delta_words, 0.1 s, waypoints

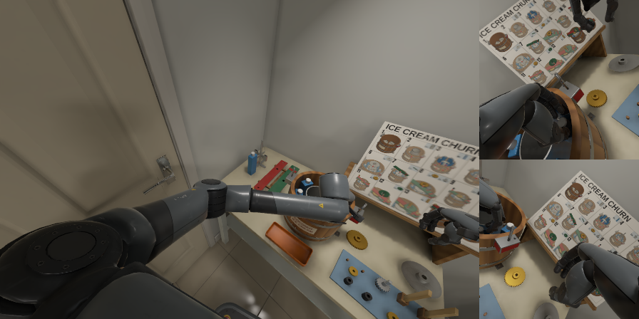R 567 482 203, 1 100 0, 39 0 92, 26, tips 16 25 123, 25 68 125, 6 68 125, -13 40 66. L 371 555 323, 3 100 -1, -85 2 -52, 27, tips 17 -25 124, 26 -69 124, 6 -68 125, -13 -40 66. Base. Camera 746, 0 67 74, 100 0 0

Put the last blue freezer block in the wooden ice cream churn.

R left 1 up 1 close 1t500501500i500500500m500499500r500500500 L left 27 up 80 away 17 tipaway 0 close 1t500500500i500501500m500501500r500500500 B500500500
